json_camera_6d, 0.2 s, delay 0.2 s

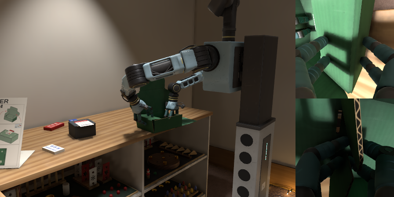R 152 150 1686, -8 99 10, -64 3 -77, 0, tips 18 0 127, 19 15 130, -19 7 127, -19 -9 126. L -8 119 1544, 45 72 52, -62 68 -40, 51, tips 19 34 131, 19 -33 131, -19 -33 131, -19 34 131. Base. Camera 1230, 0 -98 -18
{"right": {"position": [0.152, 0.150, 1.686], "rotation": [0.766, 0.124, -0.631, -0.638, 0.026, -0.769], "gripper": 0.000, "thumb": [0.018, 0.000, 0.127], "index": [0.019, 0.015, 0.130], "middle": [-0.019, 0.007, 0.127], "ring": [-0.019, -0.009, 0.126]}, "left": {"position": [-0.008, 0.119, 1.544], "rotation": [0.645, 0.138, -0.751, -0.615, 0.677, -0.404], "gripper": 0.051, "thumb": [0.019, 0.034, 0.131], "index": [0.019, -0.033, 0.131], "middle": [-0.019, -0.033, 0.131], "ring": [-0.019, 0.034, 0.131]}, "base": [0.000, 0.000, 0.000]}

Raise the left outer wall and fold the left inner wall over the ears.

{"right": {"position": [0.152, 0.154, 1.687], "rotation": [0.767, 0.119, -0.631, -0.638, 0.025, -0.770], "gripper": 0.000, "thumb": [0.018, 0.007, 0.123], "index": [0.019, 0.004, 0.126], "middle": [-0.019, -0.001, 0.123], "ring": [-0.019, -0.003, 0.124]}, "left": {"position": [0.001, 0.137, 1.556], "rotation": [0.645, 0.138, -0.752, -0.740, 0.357, -0.570], "gripper": 0.050, "thumb": [0.019, 0.033, 0.131], "index": [0.019, -0.033, 0.131], "middle": [-0.019, -0.033, 0.131], "ring": [-0.019, 0.033, 0.131]}, "base": [0.000, 0.000, 0.000]}
